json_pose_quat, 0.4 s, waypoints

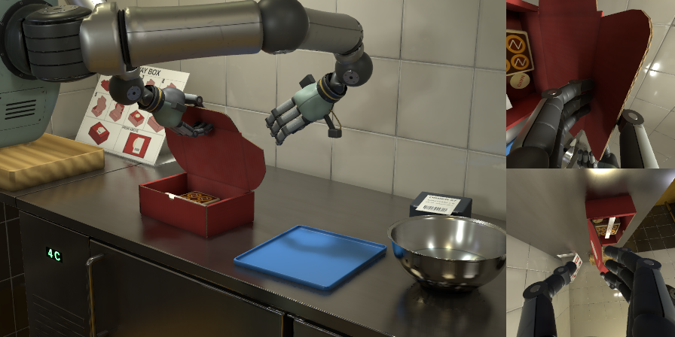R 659 -223 241, -1 74 -67, -100 4 5, 44, tips 0 -31 145, 23 30 147, 0 31 147, -23 29 147. L 616 -6 232, 88 -12 -46, 47 4 88, 2, tips 0 15 147, 23 -4 145, 0 -5 145, -23 -6 145. Base. Camera -647 -1257 632, 73 63 -28, 65 -76 0
{"right": {"position": [0.659, -0.223, 0.241], "rotation": [0.276, -0.627, 0.664, 0.300], "gripper": 0.044, "thumb": [0.000, -0.031, 0.145], "index": [0.023, 0.030, 0.147], "middle": [0.000, 0.031, 0.147], "ring": [-0.023, 0.029, 0.147]}, "left": {"position": [0.616, -0.006, 0.232], "rotation": [0.406, 0.615, 0.594, 0.323], "gripper": 0.002, "thumb": [0.000, 0.015, 0.147], "index": [0.023, -0.004, 0.145], "middle": [0.000, -0.005, 0.145], "ring": [-0.023, -0.006, 0.145]}, "base": [0.000, 0.000, 0.000]}

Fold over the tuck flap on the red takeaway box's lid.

{"right": {"position": [0.659, -0.222, 0.241], "gripper": 0.033, "thumb": [0.000, -0.022, 0.143], "index": [0.023, 0.024, 0.145], "middle": [0.000, 0.025, 0.146], "ring": [-0.023, 0.024, 0.146]}, "left": {"position": [0.612, -0.006, 0.216], "rotation": [0.399, 0.619, 0.596, 0.319], "gripper": 0.006, "thumb": [0.000, 0.017, 0.145], "index": [0.023, -0.009, 0.145], "middle": [0.000, -0.010, 0.145], "ring": [-0.023, -0.011, 0.145]}}
